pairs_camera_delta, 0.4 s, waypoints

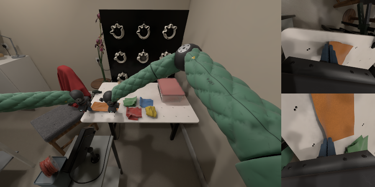R -212 140 843, -4 55 83, 5 -83 55, 2. L -425 133 852, 2 55 83, 5 -83 55, 2. Base. Head 2 36. Camera 638, 0 -80 -60

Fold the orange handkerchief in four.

R: position x=-1 y=+5 z=-12 rotation rx=+0.4 ry=+0.0 rz=+0.0 grip=+34 | L: position x=-1 y=+5 z=-12 grip=+34 | base forward=+0 left=+0 turn_left=+0.0 | head pan=-0.1 tilt=-0.1
